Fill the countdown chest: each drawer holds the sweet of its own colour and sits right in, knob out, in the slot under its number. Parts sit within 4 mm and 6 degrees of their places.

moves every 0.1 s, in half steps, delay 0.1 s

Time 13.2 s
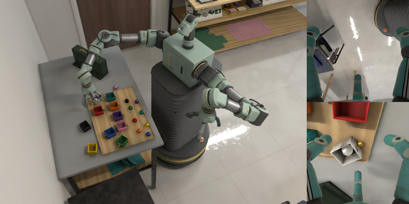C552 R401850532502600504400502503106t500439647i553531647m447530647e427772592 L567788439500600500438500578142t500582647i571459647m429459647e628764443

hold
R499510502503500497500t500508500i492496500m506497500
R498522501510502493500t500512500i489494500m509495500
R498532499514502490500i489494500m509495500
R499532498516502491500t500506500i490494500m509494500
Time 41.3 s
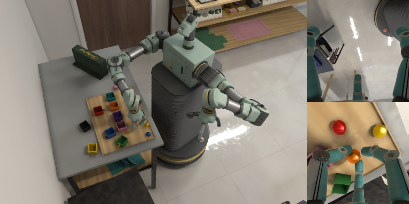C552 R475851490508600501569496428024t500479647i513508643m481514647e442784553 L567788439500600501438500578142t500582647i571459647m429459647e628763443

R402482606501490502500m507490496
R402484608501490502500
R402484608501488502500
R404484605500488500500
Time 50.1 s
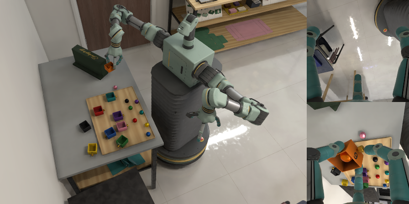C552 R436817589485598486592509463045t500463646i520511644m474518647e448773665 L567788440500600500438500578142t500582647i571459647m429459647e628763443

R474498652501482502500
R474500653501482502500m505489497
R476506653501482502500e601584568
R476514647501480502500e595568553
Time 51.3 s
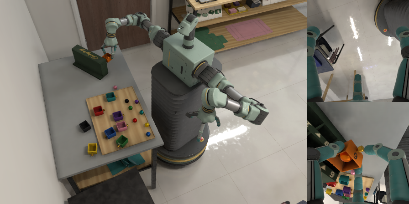C552 R423838627487597481599511487045t500463646i520511644m473517647e477801686 L567788440500600500438500578142t500582647i571459647m429459647e628763443

R499496498500500500500
hold
hold
R502498501
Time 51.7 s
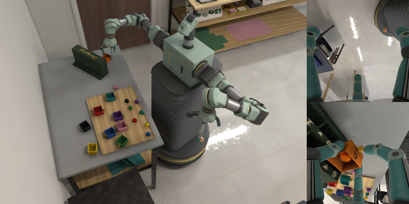C552 R423838626487597481599510487045t500463646i520511644m473517647e477801686 L567788440500600500438500578142t500582647i571459647m429459647e628763443

hold
R504498499
R504498499
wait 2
R499496496502500499500
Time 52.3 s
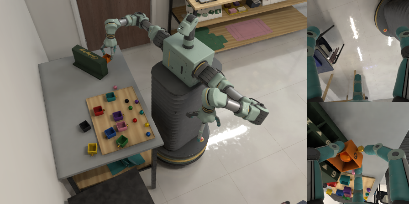C552 R423838626487597481599510487045t500463646i520511644m473517647e477801686 L567788440500600500438500578142t500582647i571459647m429459647e628763443

R497496490504502499500
R497496488
R494496487
R492496486
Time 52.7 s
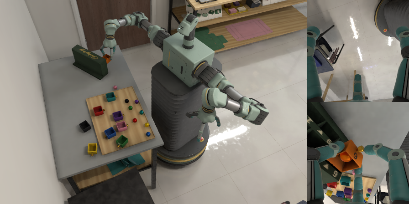C552 R422838624488598483599510486045t500463646i520511644m473517647e474799685 L567788440500600500438500578142t500582647i571459647m429459647e628763443

R489496484
R488496481
R487498479
R487498479
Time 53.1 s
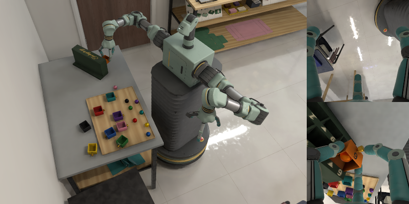C552 R420838621488598483599510486045t500463646i520511644m473517647e470797683 L567788440500600500438500578142t500582647i571459647m429459647e628763443

R489498483
R492496486
R495496491
hold
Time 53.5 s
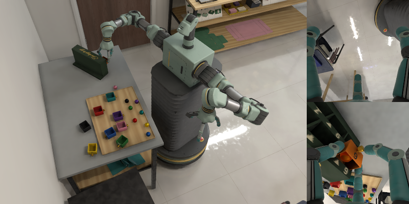C552 R418838618488598483599510486045t500463646i520511644m473517647e467795682 L567788440500600500438500578142t500582647i571459647m429459647e628763443

R500498500
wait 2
Rt500504499m503495499
R503498503t500499500m501500500
Rt500499500i501501500m499501500
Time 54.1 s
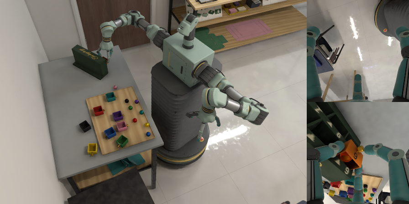C552 R418838618488598483599510486046t500462646i520511644m472518647e467795682 L567788440500600500438500578142t500582647i571459647m429459647e628763443

Rt500498500i503502500m497501500
R504498505499496502500t500497500i504502500m496501500
R507498510495494506500t500493500i511506501m492503500
R513500521488488510500t500495500i512507502e540540515
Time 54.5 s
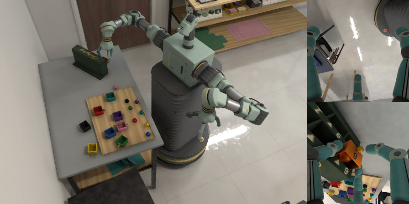C552 R418838619487597482599511488056t500458647i524514644m468520647e469796683 L567788440500600500438500578142t500582647i571459647m429459647e628763443

R519500530484484511500t500499500i511507502m496502500e559556522
R521500536481482512500t500503500m498500500
R520502534483482511500i504502501
R523500522488482508500
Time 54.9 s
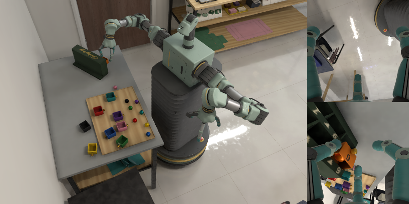C552 R421838624482594470598518497067t500458647i535520646m464521647e480806686 L567788440500600500438500578142t500582647i571459647m429459647e628763443

R526500509495482504500
R528498496498484501500
R525498486500490500500
R513498481
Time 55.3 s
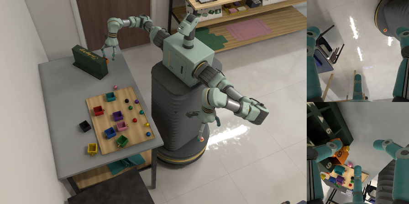C552 R425838624484593466598519506067t500458647i536520647m464521647e484807688 L567788440500600500438500578142t500582647i571459647m429459647e628763443

R500498479
R491496478
R487496479
R488498481e474496489
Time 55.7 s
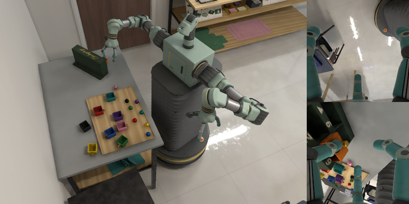C552 R425838620484593466598519506067t500458647i536520647m464521647e481806687 L567788440500600500438500578142t500582647i571459647m429459647e628763443

R487498483
R492498486
R493496490
hold
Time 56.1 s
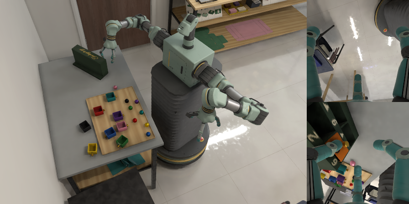C552 R422838617484593466598519506067t500458647i536520647m464521647e478805685 L567788440500600500438500578142t500582647i571459647m429459647e628763443

R499498498
hold
Rt500499500
hold
R504496505t500495500i504502500m497502500
R511486524t500490500i507504500m493504500
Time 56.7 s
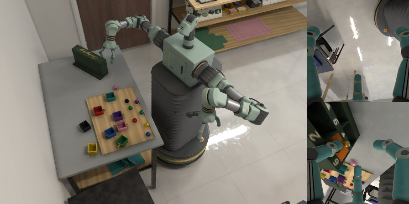C552 R422838617484593466598519506067t500459646i536521647m464521647e477805685 L567788440500600500438500578142t500582647i571459647m429459647e628763443

R521472542502502499500t500489500
R522446533506508498500t500495500
R516426506509514495500t500500501e474466497
R511430451509516495500t500502500e433450478
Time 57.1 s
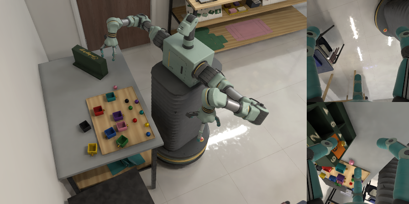C552 R425832622484593468598518504083t500449646i542524647m457524647e479803687 L567788440500600500438500578142t500582647i571459647m429459647e628763443

R512452405509516495500e410438464
R521480373508516493500e398420451
R530500362508516493500
R538514360508518493500
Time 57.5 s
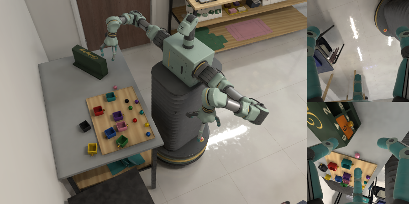C552 R427825608484595475599516496083t500451647i543524647m457525647e466794681 L567788440500600500438500578142t500582647i571459647m429459647e628763443

R542520360508518493500
R549524361508520491500e393376369
R553528361508520491500e398392344
R557530362506522492500e409416325
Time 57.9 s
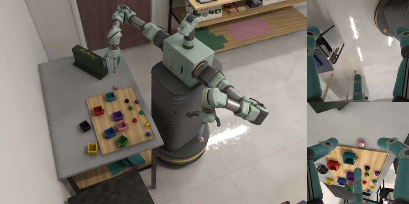C552 R435829580485598484598512483083t500451647i543524647m457525647e442767656 L567788440500600500438500578142t500582647i571459647m429459647e628763443

R562532365505522490500e424444312
R565530366505522490500
R568530370507520490500
R573532372507522488500
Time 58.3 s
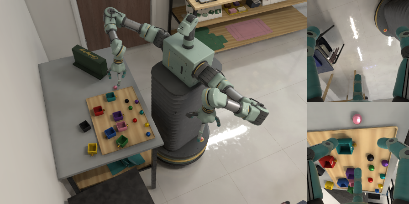C552 R446835556489599491595508470083t500451647i543524647m457525647e430759622 L567788439500600500438500578142t500582647i571459647m429459647e628763443

R576532376507522488500
R579534379507524488500e500524329
R580534381507524488500e513528338
R577536379506526486500
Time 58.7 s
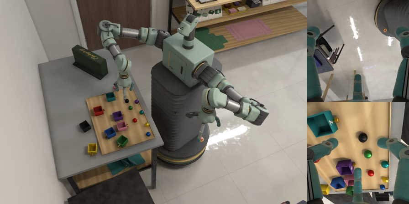C552 R460841533495600498590504457083t500451647i543524647m457525647e430762589 L567788439500600500438500578142t500582647i571459647m429459647e628763443

R573534379504524486500
R563534381504524486500
R552534387503522489500
R540536409502518491500
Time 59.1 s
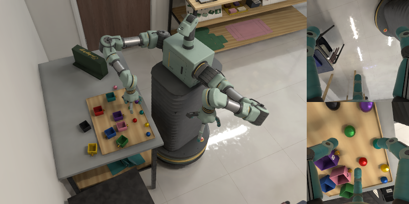C552 R473848511504600503583498444083t500451647i543524647m457525647e436771565 L567788439500600500438500578142t500582647i571459647m429459647e628763443

R527534436500512494500
R515522466
R505510488499502498500
hold
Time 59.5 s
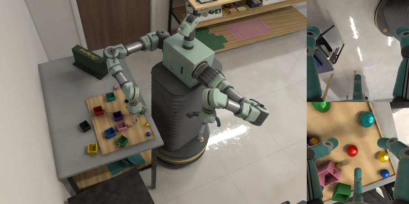C552 R477853500508600504578496438083t500451647i543524647m457525647e440776557 L567788439500600500438500578142t500582647i571459647m429459647e628763443

hold
hold
hold
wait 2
R499496504
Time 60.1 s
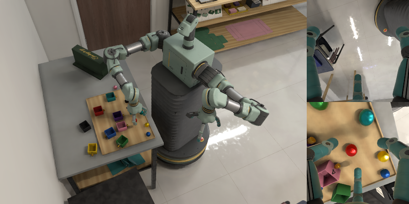C552 R477854500508600504578496438083t500451647i543524647m457525647e440776557 L567788439500600500438500578142t500582647i571459647m429459647e628763443

hold
hold
hold
R501512502t500504500i496498500m504498500
R499526502t500512500i489494500m510494500
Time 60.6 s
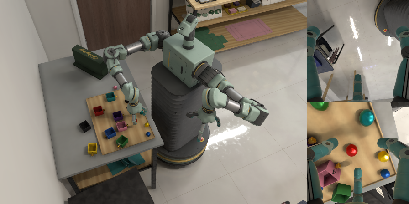C552 R477853500508600504578496438083t500451646i543524647m457525647e440776557 L567788439500600500438500578142t500582647i571459647m429459647e628763443

R499534502t500512500m510494500
R499528502498500499500t500512500i490494500m511494500
R501516502t500512500i489494500m511494500
Rt500512500i490494500m511494500
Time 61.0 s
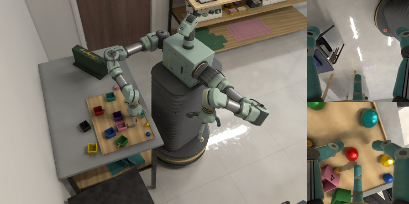C552 R477859500508600503578495438055t500465647i531518647m469518647e440780557 L567788439500600500438500578142t500582647i571459647m429459647e628763443

Rt500512500i489494500m511494500
Rt500512500i489494500m511493500
Rt500506500i494497500m506497500
R499494502t500502498i497498498m505496497
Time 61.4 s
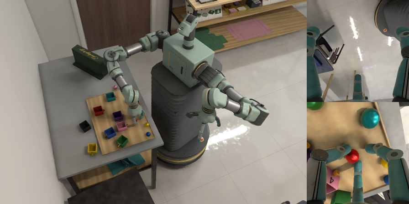C552 R477860500508600503578495438029t500478647i518511647m479513648e440780557 L567788439500600500438500578142t500582647i571459647m429459647e628763443

R493476504t500503497i497498497m507494495
R481454508t500504497m506494495
R449440517t500509497i495497498m507492497
R412440528501502502500m505492498
